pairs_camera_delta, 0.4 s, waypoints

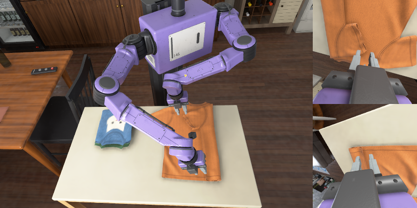R 178 270 845, 45 60 66, -89 23 40, 26. L 129 37 1049, 29 63 72, -95 12 27, 28. Base. Camera 894, -9 -64 -76

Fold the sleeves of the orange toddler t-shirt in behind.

R: position x=-8 y=-43 z=-30 rotation rx=+1.3 ry=-12.7 rz=+10.5 | L: position x=+8 y=-18 z=-41 rotation rx=+0.9 ry=-8.7 rz=+7.2 | base forward=+0 left=+0 turn_left=+0.0
